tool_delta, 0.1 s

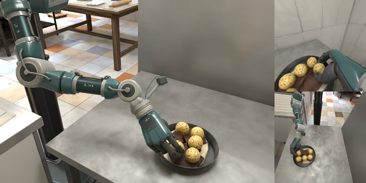R 122 516 505, 61 79 2, 12 -7 -99, 32, tips 15 24 125, 24 69 126, 7 72 125, -10 40 65, -21 39 58. Camera 573, 0 53 85, 100 0 0

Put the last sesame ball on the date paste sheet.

R495500506500500500497t500502500i499500499m500499499r500500499l500500500
